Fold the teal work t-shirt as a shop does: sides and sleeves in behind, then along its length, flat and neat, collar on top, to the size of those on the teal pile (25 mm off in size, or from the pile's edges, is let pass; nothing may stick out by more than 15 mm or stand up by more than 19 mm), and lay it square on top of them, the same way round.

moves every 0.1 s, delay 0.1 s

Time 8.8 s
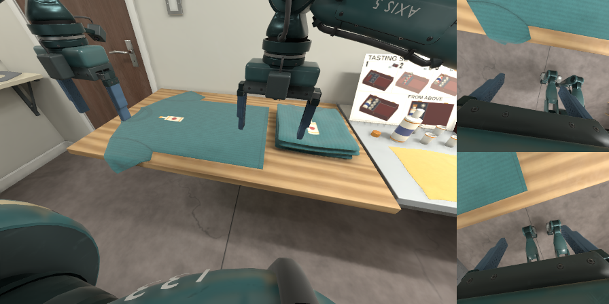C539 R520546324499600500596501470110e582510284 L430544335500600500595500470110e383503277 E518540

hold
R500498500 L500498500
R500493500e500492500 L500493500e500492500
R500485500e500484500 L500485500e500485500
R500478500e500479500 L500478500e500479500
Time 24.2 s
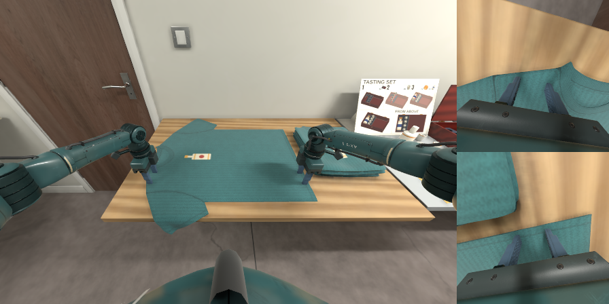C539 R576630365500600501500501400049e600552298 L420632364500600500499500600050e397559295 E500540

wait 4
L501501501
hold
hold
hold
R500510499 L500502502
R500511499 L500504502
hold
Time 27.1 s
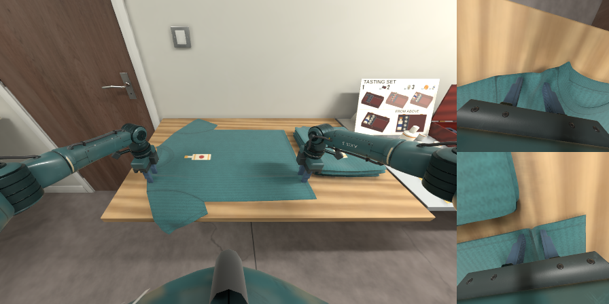C539 R576629365500600500500500400031e600552298 L420632365499600500499500600040e398559295 E500540

hold
R501504499499500500500
hold
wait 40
R501504500499500500496 L500503499500500500495
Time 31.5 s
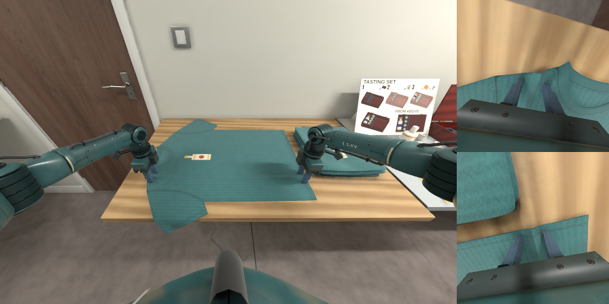C539 R576629365500600501500501400040e600552298 L420632365499600500499500600040e398559295 E500540

hold
R501504499499500500497 L500503500500500500497
L500503500499500500490
R501504499500500500497 L500503500499500500497
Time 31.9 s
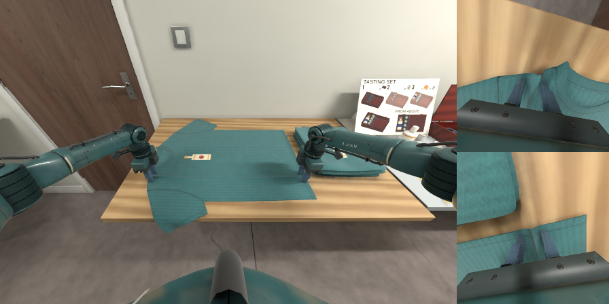C539 R576629365500600500500500400033e600552298 L420632365500600500499500600025e398559295 E500540

hold
hold
hold
R500504499499500499495 L500503499500500500495
hold
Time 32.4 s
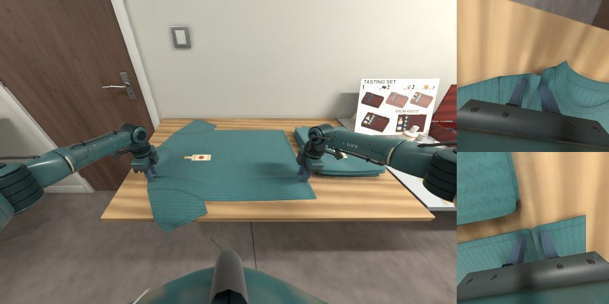C539 R576629365500600501500501400026e600552298 L420632365500600500499500600029e398559295 E500540

R500504499499500500497
hold
R501504499499500500497 L499503500499500500495
hold
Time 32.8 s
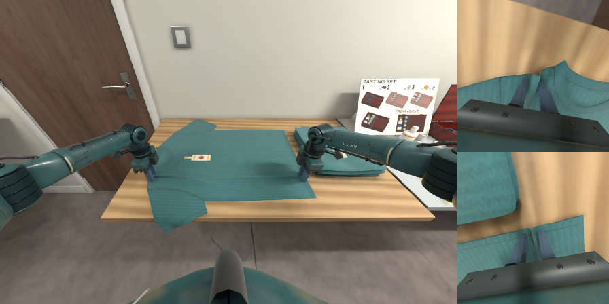C539 R576629365500600500500500400023e600552298 L420632364500600501499499600024e397559295 E500540

hold
hold
R501504499500500500495 L500503499500500501495
hold
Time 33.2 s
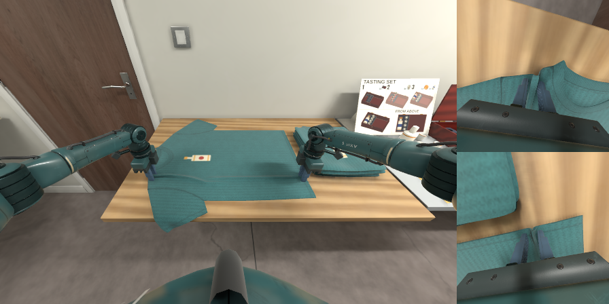C539 R576629365500600500500500400017e600552298 L420632365500600500499500600016e398559295 E500540

R500504499499500500497
hold
R500504499499500499493 L499503500499500500492
R500504499500499499493 L499503500499500500492
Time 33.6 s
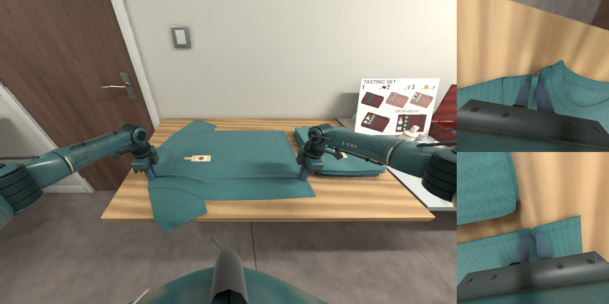C539 R576629365500600500500500400010e600552298 L420632364500600501499499600011e397559295 E500540

R501504499500499500500
L500503499
hold
hold
hold
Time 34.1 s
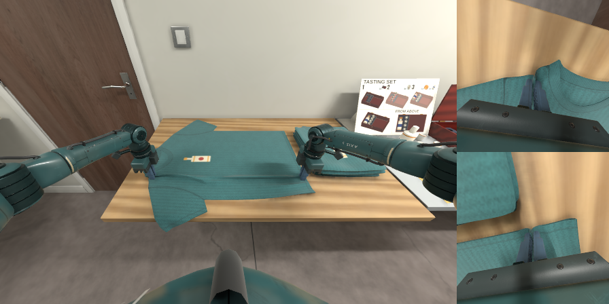C539 R576629365500600501501501400005e601552298 L420632365500600500499500600005e398559295 E500540

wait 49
R501499500 L499498499
R501493500 L499492499
R501483500 L499483500500500500495
R501475500 L499476500
R501473500 L499474499e494486500
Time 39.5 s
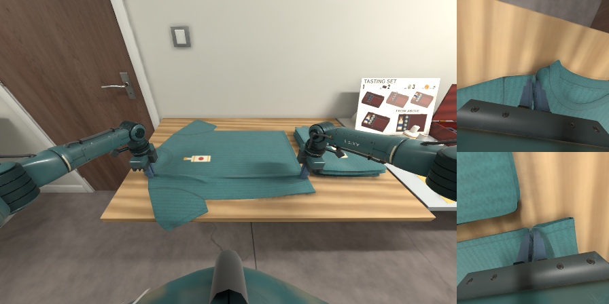C539 R576625365500600500501500400005e602549297 L420627364500600500500500600003e396557294 E500540

R501474500 L499474500
R501474500501500500500 L499474499501500500500
R501473500502501500500 L500473500502500500500
R500473500503500500500 L500473499503500500500
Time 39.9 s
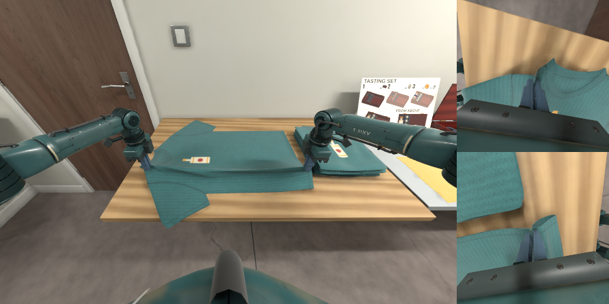C539 R576613365500600501501501400005e605543295 L420615364500600501500499600003e393551293 E500540

R500474499504500500500 L500474499504500500500
R500474499505500500500 L500474498505500500500
R501473498505500500500e509486492 L500473498505500500500
R501474497504500500500e508484492 L500473497505500500500
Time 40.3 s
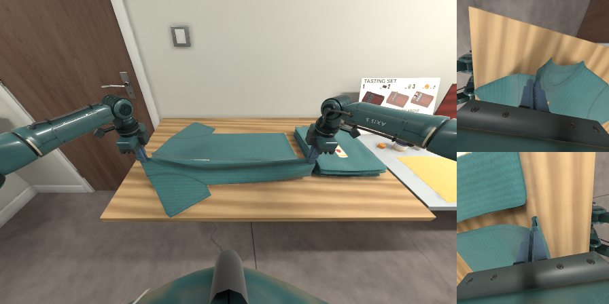C539 R576603364500600507500507400005e608540293 L420605364500600507499493600003e390548291 E500540

R500474497504500500500e508488492 L500474496504500500500e492488494
R499474496504500500500 L500474496504500500500
R500474496504500500500 L500474496504500500500
R501474496504500500500 L500475495505500500500
